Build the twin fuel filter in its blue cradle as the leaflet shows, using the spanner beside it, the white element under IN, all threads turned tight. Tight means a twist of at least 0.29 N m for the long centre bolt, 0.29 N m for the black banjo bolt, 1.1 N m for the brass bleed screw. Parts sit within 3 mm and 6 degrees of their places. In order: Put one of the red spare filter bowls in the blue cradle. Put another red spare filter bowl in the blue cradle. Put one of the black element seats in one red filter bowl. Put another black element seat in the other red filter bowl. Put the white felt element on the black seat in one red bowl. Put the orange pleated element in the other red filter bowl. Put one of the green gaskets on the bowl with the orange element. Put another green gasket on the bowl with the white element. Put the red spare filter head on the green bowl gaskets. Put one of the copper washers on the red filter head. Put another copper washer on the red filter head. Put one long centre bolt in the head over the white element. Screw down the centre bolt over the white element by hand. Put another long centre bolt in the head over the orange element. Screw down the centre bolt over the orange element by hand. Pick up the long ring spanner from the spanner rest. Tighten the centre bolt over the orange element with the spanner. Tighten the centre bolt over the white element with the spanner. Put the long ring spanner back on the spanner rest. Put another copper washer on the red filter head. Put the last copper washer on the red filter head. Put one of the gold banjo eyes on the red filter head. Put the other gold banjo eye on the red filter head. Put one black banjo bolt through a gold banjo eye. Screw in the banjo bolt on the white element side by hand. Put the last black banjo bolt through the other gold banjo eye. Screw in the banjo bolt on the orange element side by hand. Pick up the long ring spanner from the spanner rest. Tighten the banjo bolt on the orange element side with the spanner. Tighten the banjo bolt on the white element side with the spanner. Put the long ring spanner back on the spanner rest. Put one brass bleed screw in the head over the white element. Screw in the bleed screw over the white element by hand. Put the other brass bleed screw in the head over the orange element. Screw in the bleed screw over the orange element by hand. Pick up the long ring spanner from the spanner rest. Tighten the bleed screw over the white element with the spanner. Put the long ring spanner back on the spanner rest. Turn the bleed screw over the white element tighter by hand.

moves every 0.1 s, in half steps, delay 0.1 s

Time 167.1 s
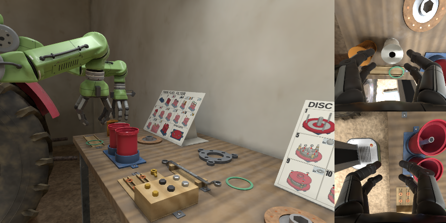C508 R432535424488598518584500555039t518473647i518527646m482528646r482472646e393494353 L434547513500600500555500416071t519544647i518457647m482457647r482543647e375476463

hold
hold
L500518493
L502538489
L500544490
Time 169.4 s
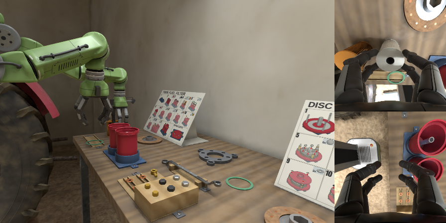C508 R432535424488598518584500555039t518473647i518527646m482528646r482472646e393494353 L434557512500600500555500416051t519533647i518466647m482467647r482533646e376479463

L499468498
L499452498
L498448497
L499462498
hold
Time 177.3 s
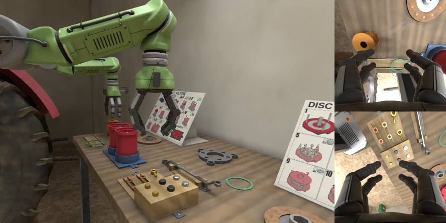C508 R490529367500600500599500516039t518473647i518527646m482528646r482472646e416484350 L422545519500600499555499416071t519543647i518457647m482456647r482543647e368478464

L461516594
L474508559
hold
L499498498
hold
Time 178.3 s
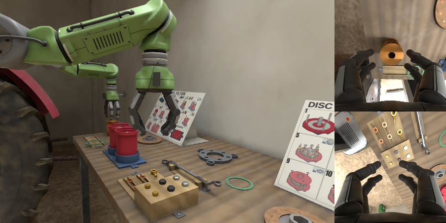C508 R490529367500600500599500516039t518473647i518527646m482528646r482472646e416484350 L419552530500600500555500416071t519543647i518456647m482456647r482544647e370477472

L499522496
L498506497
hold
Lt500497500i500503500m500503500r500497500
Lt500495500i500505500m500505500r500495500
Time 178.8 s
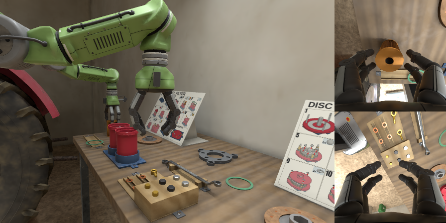C508 R490529367500600500599500516039t518473647i518527646m482528646r482472646e416484350 L419557530500600500555500416071t519543647i518456647m482456647r482544647e370478472

hold
Lt500495500i500505500m500505500r500495500
Lt500495500i500505500m500505500r500495500
Lt500495500i500505500m500505500r500495500
Lt500495500i500505500m500505500r500495500
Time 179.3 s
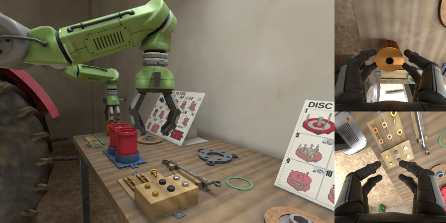C508 R490529367500600500599500516039t518473647i518527646m482528646r482472646e416484350 L419557530500600500555500416056t519535647i518464647m482464647r482536647e370478472

Lt500495500i500505500m500505500r500495500
Lt500499500i500505500m500501500r500495500
Lt500498499i500503499m500503499r500497499
Lt500495499i500508499m500509499r500493499
Lt500493498i500509498m500510498r500492498
L499496498t500494499
L499484498
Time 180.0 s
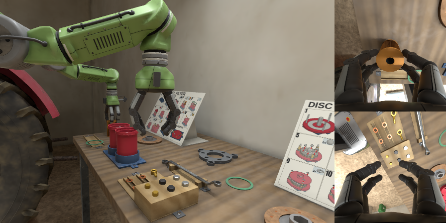C508 R490529367500600500599500516039t518473647i518527646m482528646r482472646e416484350 L419557530500600500555500416050t519532646i518467647m482467647r482533646e370478472

L499468498r500492499
L499452498
L498446497
L498464497
L499486498
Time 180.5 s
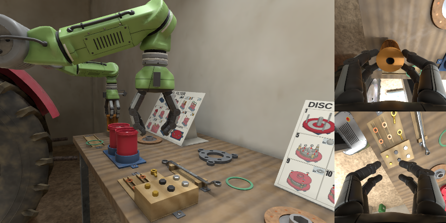C508 R490529367500600500599500516039t518473647i518527646m482528646r482472646e416484350 L419547530501600501555500416050t519533646i518467646m482467646r482533646e369475471

hold
hold
L502454489e501492494
L506412475e501484484
L519402451500500500500
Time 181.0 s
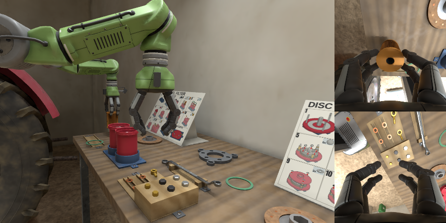C508 R490529367500600500599500516039t518473647i518527646m482528646r482472646e416483350 L420538528501600501555500416050t519533646i518467646m482467646r482533646e369474469

L526422428
L536444411
L541462402
L545478397
L544484395
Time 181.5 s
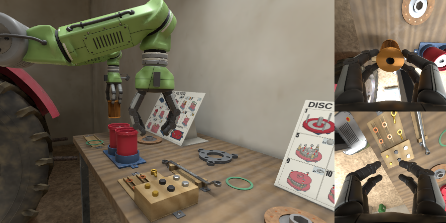C508 R490529367500600500599500516039t518473647i518527646m482528646r482472646e416483350 L429525506500600501555501416050t519533646i518467646m482467646r482533646e370471457

L542486396
L541486395
L541486395e515498459
L544486395
L543484398
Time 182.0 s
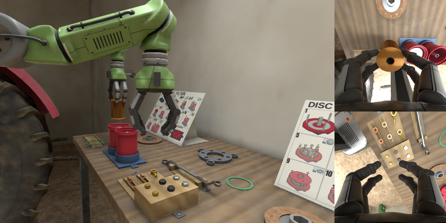C508 R490529367500600500599500516039t518473647i518527646m482528646r482472646e416483350 L441521479500600501555501416050t519533646i518467646m482467646r482533646e372470445

L542484396
L542486396
L542486399
L540486400
L539492401e530490467
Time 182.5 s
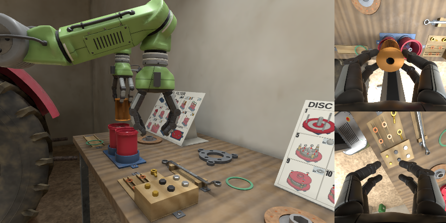C508 R490529367500600500599500516039t518473647i518527646m482528646r482472646e416483350 L453518452500600501555501416049t519532646i518467646m482467646r482533646e378465435

L536508411e530500467
Re503500500 L531520424e527506472
L518516454
hold
hold
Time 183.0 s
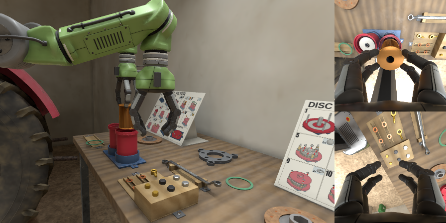C508 R490529366500600500599500516039t518473647i518527646m482528646r482472646e416483350 L460521435499600500555501416049t519532646i518467646m482467646r482533646e383466429

hold
hold
L496510501
L494522502
L494528502
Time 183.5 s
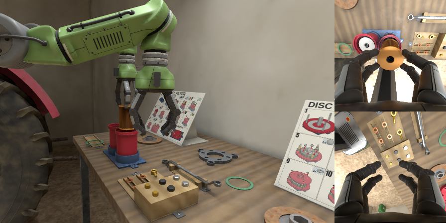C508 R490529366500600500599500516039t518473647i518527646m482528646r482472646e416483350 L459523436500600500555500416049t519532646i518467646m482467646r482533646e382467429

L496526501
L496534501500500500500
L496542501
L497550500
L498548501
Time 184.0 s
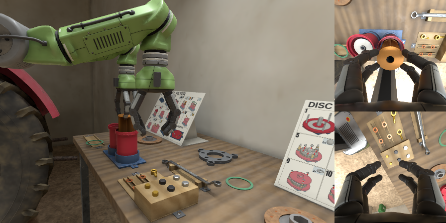C508 R490529367500600500599500516039t518473647i518527646m482528646r482472646e416483350 L459534436499600500555500416049t519532646i518467646m482467646r482533646e382471429

L497540500
L496528501
L496514501
L496504501
hold
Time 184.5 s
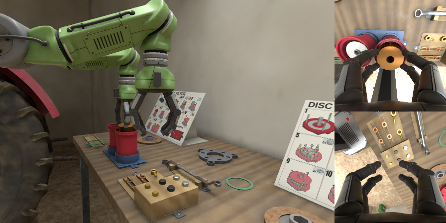C508 R490529367500600500599500516039t518473647i518527646m482528646r482472646e416483350 L459541436499600500555500416049t519532646i518467646m482467646r482533646e382474429

hold
Lt499496499i500506499m500505499r500494499
Lt500499500i500502500m500502500r500498500
Lt500501500i500499500m500499500r500501500
Lt500501500i500499500m500499500r500501500
Lt500502500i500498500m500498500r500502500
Lt500503500i500498500m500498500r500502500
Lt500506500i500494500m500494500r500506500
Lt500506500i500494500m500494500r500506500
hold
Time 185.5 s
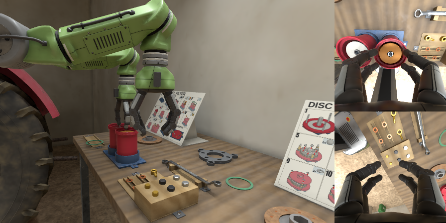C508 R490529366500600500599500516039t518473647i518527646m482528646r482472646e416483350 L459540436500600500555500416060t519538646i518463647m482462646r482537647e382474429

hold
Lt499501500
L498484501
L497466500
L496450501
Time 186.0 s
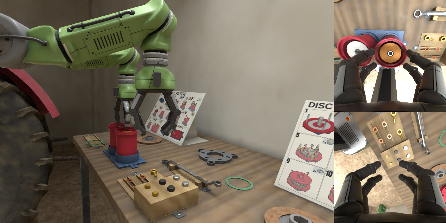C508 R490529367500600500599500516039t518473647i518527646m482528646r482472646e416483350 L459537436500600500555500416066t518541646i518459647m482459646r482541647e382473429

L496446501
L498464501
L497486500
hold
hold
